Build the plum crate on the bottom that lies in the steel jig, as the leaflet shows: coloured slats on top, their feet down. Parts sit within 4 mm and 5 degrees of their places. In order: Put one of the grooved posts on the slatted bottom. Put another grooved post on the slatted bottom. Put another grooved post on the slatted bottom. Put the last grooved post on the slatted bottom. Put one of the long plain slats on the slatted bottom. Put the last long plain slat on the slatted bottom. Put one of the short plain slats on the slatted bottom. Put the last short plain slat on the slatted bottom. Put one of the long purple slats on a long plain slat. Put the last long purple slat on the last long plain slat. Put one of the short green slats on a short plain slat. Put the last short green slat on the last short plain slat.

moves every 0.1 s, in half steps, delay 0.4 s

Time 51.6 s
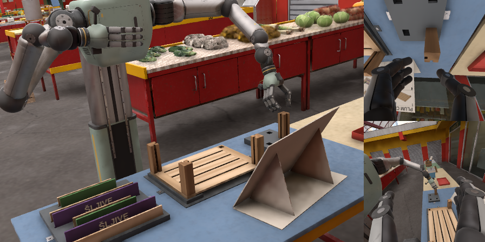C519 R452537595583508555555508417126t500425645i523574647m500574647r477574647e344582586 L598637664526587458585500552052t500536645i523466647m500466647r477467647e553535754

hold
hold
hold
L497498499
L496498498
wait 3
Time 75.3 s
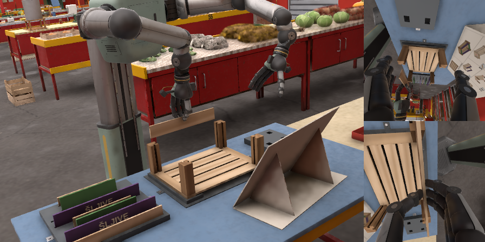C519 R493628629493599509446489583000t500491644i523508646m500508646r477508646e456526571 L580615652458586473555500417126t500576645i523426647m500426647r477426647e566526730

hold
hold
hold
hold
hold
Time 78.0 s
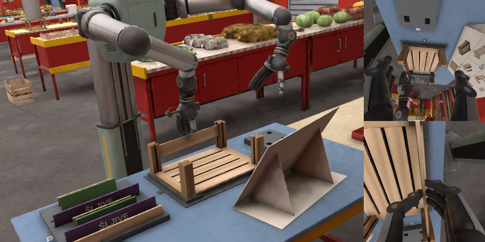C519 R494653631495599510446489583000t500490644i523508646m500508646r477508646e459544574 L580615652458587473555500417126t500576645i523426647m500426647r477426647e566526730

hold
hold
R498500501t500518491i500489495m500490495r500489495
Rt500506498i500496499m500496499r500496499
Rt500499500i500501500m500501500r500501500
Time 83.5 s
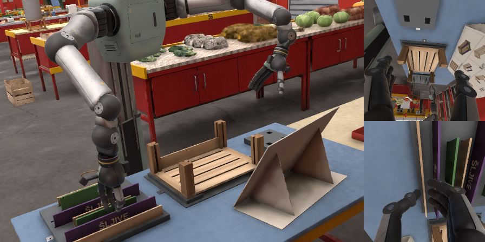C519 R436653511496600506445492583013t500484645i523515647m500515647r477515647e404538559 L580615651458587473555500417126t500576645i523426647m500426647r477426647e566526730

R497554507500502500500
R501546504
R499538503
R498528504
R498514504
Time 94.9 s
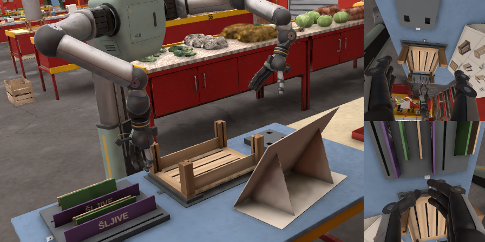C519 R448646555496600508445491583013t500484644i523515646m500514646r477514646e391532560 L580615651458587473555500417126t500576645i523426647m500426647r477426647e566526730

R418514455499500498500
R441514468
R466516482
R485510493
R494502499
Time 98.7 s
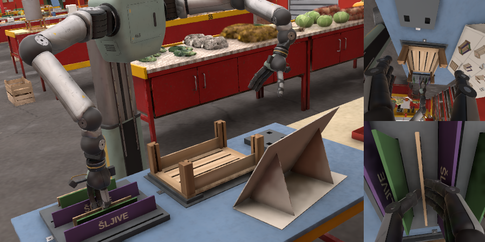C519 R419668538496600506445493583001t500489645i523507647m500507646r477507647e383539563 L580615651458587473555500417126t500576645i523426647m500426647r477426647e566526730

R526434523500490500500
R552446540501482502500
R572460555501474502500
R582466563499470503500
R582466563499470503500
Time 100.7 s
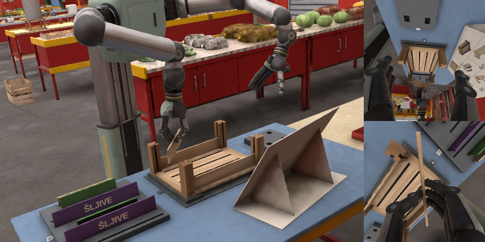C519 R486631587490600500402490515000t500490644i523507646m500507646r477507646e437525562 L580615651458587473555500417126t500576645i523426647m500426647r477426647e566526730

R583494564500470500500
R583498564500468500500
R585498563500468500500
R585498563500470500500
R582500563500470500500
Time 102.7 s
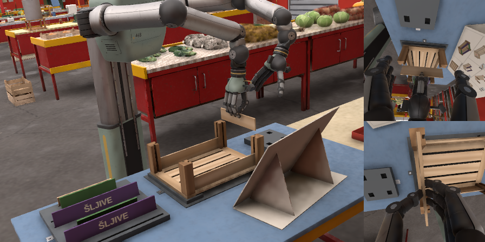C519 R544629629491599493417489446000t500490644i523507646m500507646r477507646e489524608 L580615652458586473555500417126t500576645i523426647m500426647r477426647e566526730

hold
hold
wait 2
R496506501501500502500
R495512503501498502500
R495516503
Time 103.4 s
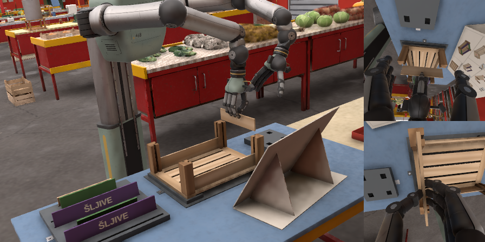C519 R544629629491599493417489446000t500490644i523507646m500507646r477507646e489525607 L580615652458586473555500417126t500576645i523426647m500426647r477426647e566526730

R497514499
R497514499
R496514501
R494516499
R494516499
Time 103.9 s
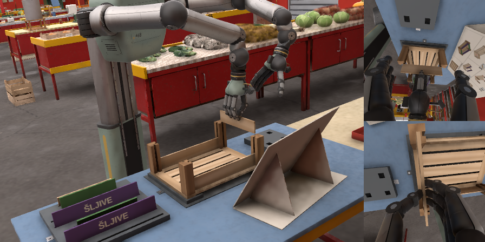C519 R544633629490599493417488445000t500490644i523507646m500507646r477507646e490527609 L580615652458586473555500417126t500576645i523426647m500426647r477426647e566526730

R497510499
hold
hold
hold
R496522501t500523487i500485493r500485493
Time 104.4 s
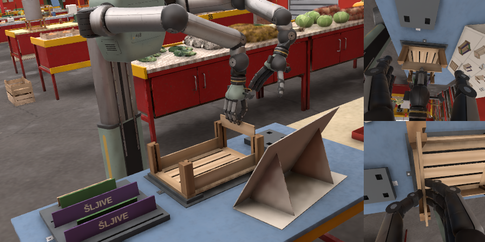C519 R544637629490599493417488445000t500490644i523507646m500507646r477507646e490530609 L580615652458586473555500417126t500576645i523426647m500426647r477426647e566526730

R496548501
R496566501
R498574501
R498572501
R497564502e498560526
R496548501
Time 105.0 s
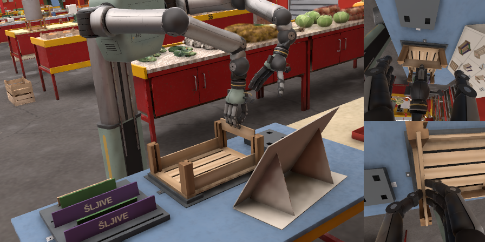C519 R544644629490599493417488445000t500490644i523507646m500507646r477507646e491536612 L580615652458587473555500417126t500576645i523426647m500426647r477426647e566526730

R496530501
R497512499
hold
hold
R496498501t500518491i500488495m500490496r500488495
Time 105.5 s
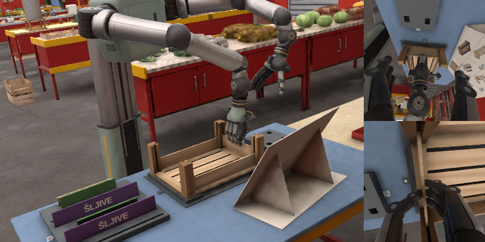C519 R544662630490599493417488445000t500490644i523507646m500507646r477507646e491549617 L580615652458586473555500417126t500576645i523426647m500426647r477426647e566526730

Rt500506498i500496499m500497499r500496499
Rt500499500i500501500m500501500r500501500
hold
Rt500500499
Rt500500499i500500499m500501499r500501499
Rt500497499i500503499m500503499r500503499
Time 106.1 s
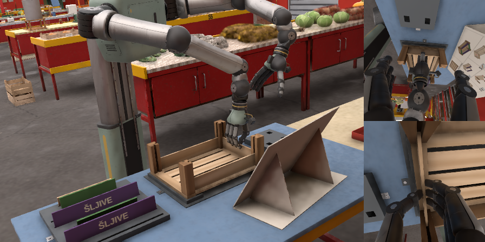C519 R544663630490599493417488445001t500489644i523508647m500508646r477508647e491549618 L580615652458586473555500417126t500576645i523426647m500426647r477426647e566526730

Rt500496500i500504500m500504500r500504500
Rt500497500i500503500m500503500r500503500
Ri500503500r500503500
R497494499m500502500r500502500
R494474499t500500501m500501501
R487456495500504500500t500499501m500501501
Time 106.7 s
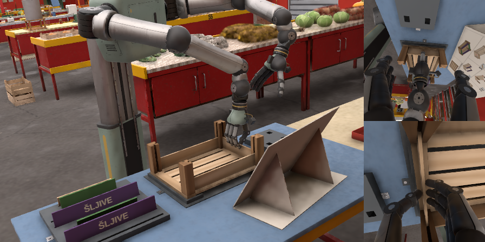C519 R544663630490599493417488445009t500485644i523512646m500512646r477512646e491549618 L580615652458586473555500417126t500576645i523426647m500426647r477426647e566526730

R463456477500512500500
R435468465497520499500
R417478453497524499500
R409484449496528501500
R406486448496530501500
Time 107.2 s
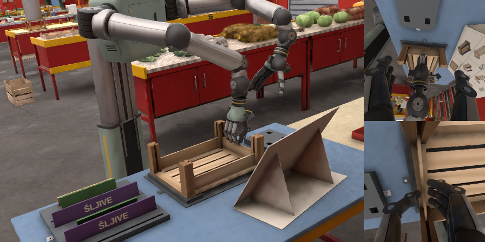C519 R542657629490599493416488447013t500484645i523514646m500514647r477514646e489543610 L580615652458586472555500417126t500576645i523426647m500426647r477426647e566526730

R407486450497528502500
R407486450497528502500
R407488450496528501500
R407488450496530501500
R407488450496530501500e429486447
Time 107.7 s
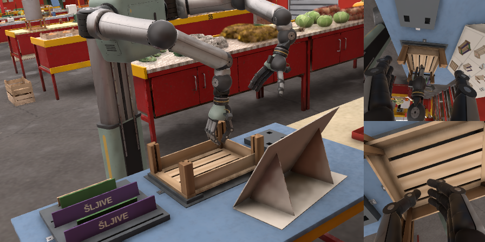C519 R520652616489599492405487470013t500484645i523514646m500515647r477514646e474539586 L580615651458586473555500417126t500576645i523426647m500426647r477426647e566526730

R406490451496528501500
R406492455496528501500
R406494458497528502500
R401496459497530502500
R401498461496530501500
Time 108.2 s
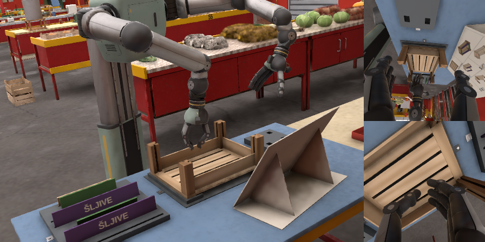C519 R495648602487599492401486497013t500484645i523514646m500515647r477514646e454536570 L580615652458586473555500417126t500576645i523426647m500426647r477426647e566526730

R401500466496528501500
R399502470496528501500e413496482
R399504473494530502500
R400504474494530502500
R399506477496528501500
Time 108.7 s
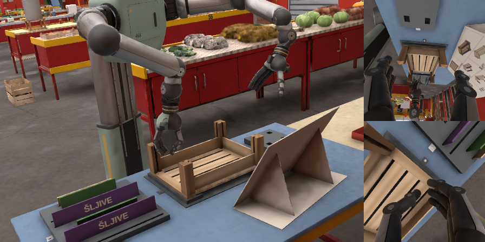C519 R469647591484598492404486525013t500484645i523514646m500515647r477514646e429536560 L580615651458586473555500417126t500576645i523426647m500426647r477426647e566526730

R398508478496528501500
R397508481496530501500
R398508483496530501500
R397506481496528501500
R400506481496528501500
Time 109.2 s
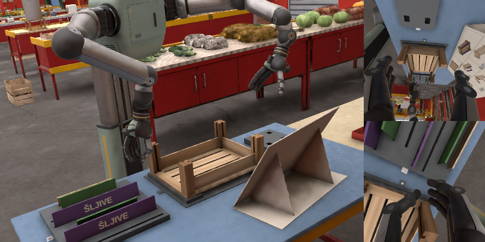C519 R438649582481598493416488553013t500484645i523514646m500515647r477514646e400536559 L580615651458587473555500417126t500576645i523426647m500426647r477426647e566526730

R400508481496528501500
R404508481496526501500
R413508482496524501500
R437510490497518499500e456492531
R463514496497512499500e484492511
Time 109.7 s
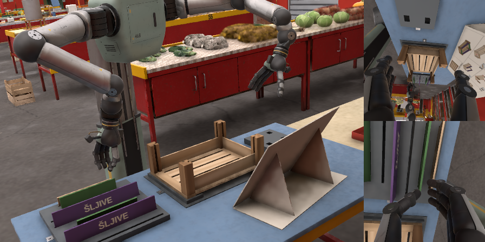C519 R413651577479598494432490573013t500484645i523514646m500515647r477514646e370535569 L579615651458587473555500417126t500576645i523426647m500426647r477426647e566526730

R484510499
R497502499
hold
R498498504
hold
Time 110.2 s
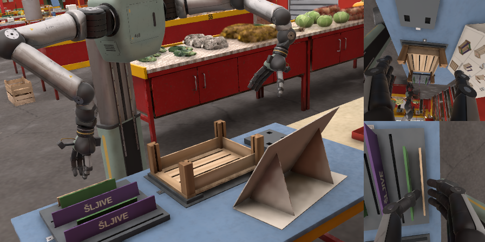C519 R396655573478597495446492583013t500484645i523514646m500515647r477514646e358533576 L579615651458587473555500417126t500576645i523426647m500426647r477426647e566526729

hold
hold
hold
R502498503
R503498505
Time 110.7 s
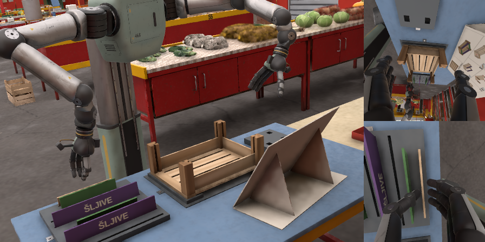C519 R395655574478597495445492583013t500484645i523514646m500515647r477514646e357533576 L579615651458587473555500417126t500576645i523426647m500426647r477426647e566526729

hold
hold
R501522502
R503544501
R503548501
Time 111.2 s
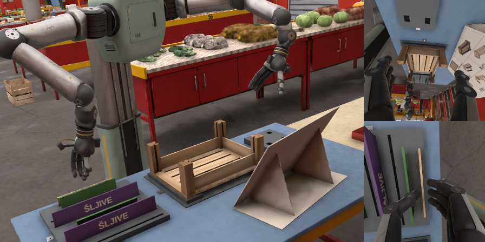C519 R396655574478597495445492583013t500484645i523514646m500515647r477514646e358534576 L580615651458587473555500417126t500576645i523426647m500426647r477426647e566526729

R501542502
R499536503
R499528503
R499514503e512510496
R499502503e503508501
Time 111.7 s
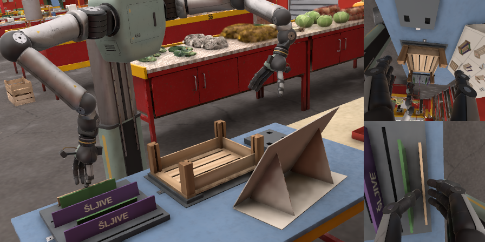C519 R397665573478597495445492583013t500484645i523514646m500515647r477514646e365536571 L580615651458587473555500417126t500576645i523426647m500426647r477426647e566526729

hold
Rt500501500i500499500m500498500r500499500
Rt500505500i500496500m500494500r500496500
hold
Rt500505500i500496500m500494499r500496500
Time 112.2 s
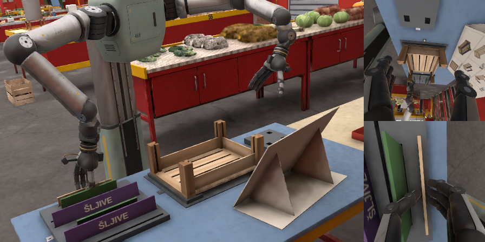C519 R397669574478597495445492583013t500484645i523514646m500515647r477514646e368538570 L579615651458587473555500417126t500576645i523426647m500426647r477426647e566526730

Rt500505500i500496500m500494499r500495500
Rt500499500i500496500m500499500
Rt500499500i500498500r500495500
Rt500507497i500498499m500496498r500498499
Rt500518492i500494497m500491496r500494497
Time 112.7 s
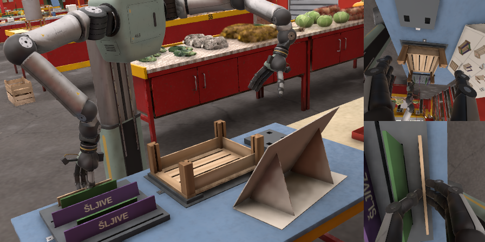C519 R397669574478597495445492583003t500488645i523510647m500509647r477510646e368538570 L580615651458587473555500417126t500576645i523426647m500426647r477426647e566526729

Rt500526486i500489495m500487494r500490495
R499494503t500526485i500487494m500485493r500487494
R499474503
R499452503
R505436504498496501500
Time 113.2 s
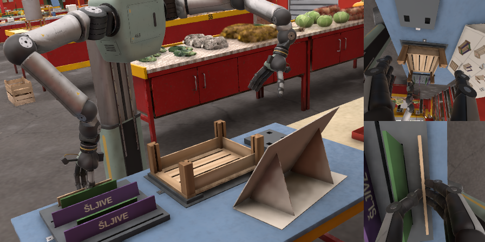C519 R397669573478597495445492583000t500490645i523509646m500508647r477508647e368538570 L580615651458587473555500417126t500576645i523426647m500426647r477426647e566526729

R518430505498490501500
R536432507498478501500
R553438510500468500500
R561442511501464502500
R561444511499464503500
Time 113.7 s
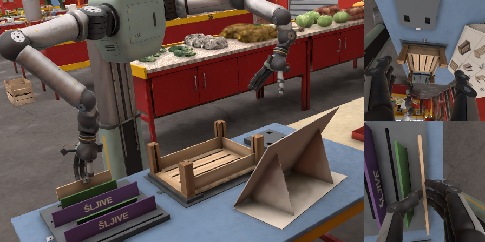C519 R399656574478597494443492581000t500491644i523509646m500508647r477508646e361534574 L579615651458587473555500417126t500576645i523426647m500426647r477426647e566526730

R561444511499464503500
R558446511501466502500
R551458511500470500500
R548466510500472500500e552492474
R548470510498470501500e562482470
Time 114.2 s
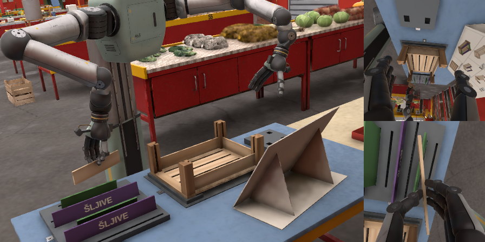C519 R415640576481597487420492559000t500491644i523509646m500508647r477508646e368534570 L580615651458587473555500417126t500576645i523426647m500426647r477426647e566526729

R553470507498468501500e572472470
R557476509501466502500e572474475
R561480511501464502500
R558488514501464502500t500524486i500486493r500486493
R560494512500464500500e577480486
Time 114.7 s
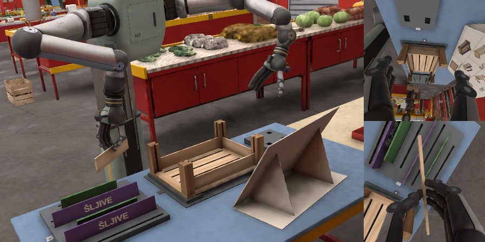C519 R431630578485597481405491530000t500491644i523509646m500508647r477508646e381531563 L579615651458587473555500417126t500576645i523426647m500426647r477426647e566526730

R560496510500466500500e573476489
R560496510500464500500e569486494
R558498511500464500500e564496497
R560498510500464500500e559492498
R560498510500464500500
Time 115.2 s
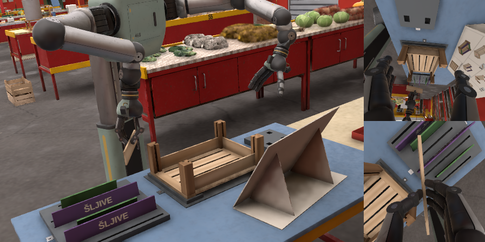C519 R448628580491597478401490497000t500490644i523508646m500508647r477508646e401526559 L580615651458587473555500417126t500576645i523426647m500426647r477426647e566526730

R561500511502464499500
R558500511502466499500
R556496510500468500500
R547498509500470500500
R535506508500478500500
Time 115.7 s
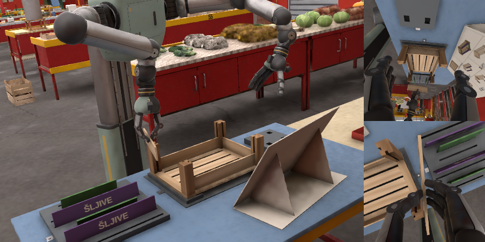C519 R465628583498597477407489463000t500490644i523508646m500508647r477508646e416524558 L580615651458587473555500417126t500576645i523426647m500426647r477426647e566525730

R519508504500488500500
R507504503
hold
R497498502499500498500
hold
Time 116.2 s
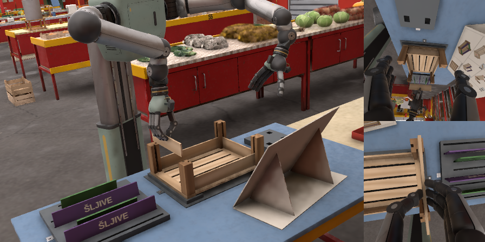C519 R475630584502597477416489446000t500490644i523508646m500508647r477508646e425525559 L580615652458587473555500417126t500576645i523426647m500426647r477426647e566525730

hold
hold
hold
R497498499
hold
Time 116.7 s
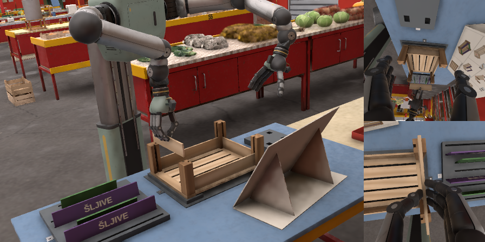C519 R475630584503597476417489446000t500490644i523508646m500508647r477508646e425525559 L580615651458587473555500417126t500576645i523426647m500426647r477426647e566525730

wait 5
R496508505501500502500
R493516507
R495516506
R498514504
R498516504
